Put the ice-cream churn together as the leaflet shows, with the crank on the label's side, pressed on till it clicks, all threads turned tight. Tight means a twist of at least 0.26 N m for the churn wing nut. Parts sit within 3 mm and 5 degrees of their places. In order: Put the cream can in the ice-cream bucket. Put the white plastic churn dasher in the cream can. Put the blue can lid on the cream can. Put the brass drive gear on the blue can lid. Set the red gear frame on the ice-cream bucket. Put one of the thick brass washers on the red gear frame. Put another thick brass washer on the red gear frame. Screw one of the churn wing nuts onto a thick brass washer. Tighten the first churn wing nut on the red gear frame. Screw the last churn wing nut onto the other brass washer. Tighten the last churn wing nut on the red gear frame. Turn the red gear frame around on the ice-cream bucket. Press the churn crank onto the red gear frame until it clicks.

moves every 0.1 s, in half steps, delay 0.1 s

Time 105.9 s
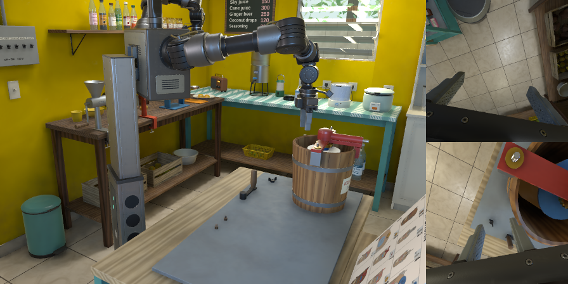C518 R595598600500600500514499401044e567506552 L481531787500600500456500590110e422453765

R443598520500490500500e510550511
R444600517500490500500e509554515
R444600517501490502500e509558520
R449598518501492502500e506558522
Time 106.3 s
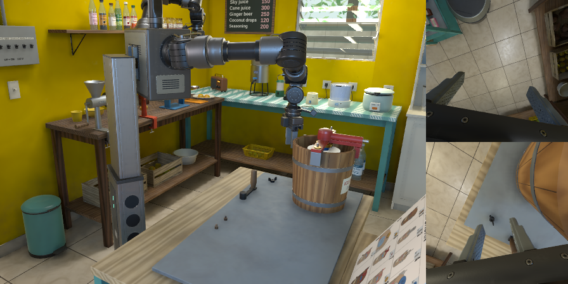C518 R585616604500600499520499402044e568514554 L481531787500600500456500590110e422453765

R450594517502492499500
R456586514502492499500
R464576513500492500500
R469566510500494500500
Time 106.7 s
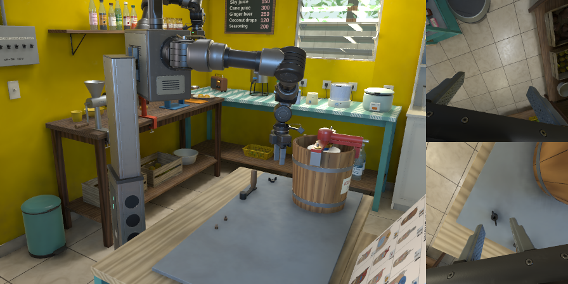C518 R575635607500600500526500403044e570526559 L481531787500600500456500590110e422454765

R475554507500494500500
R486542504
R495532503
R500518500
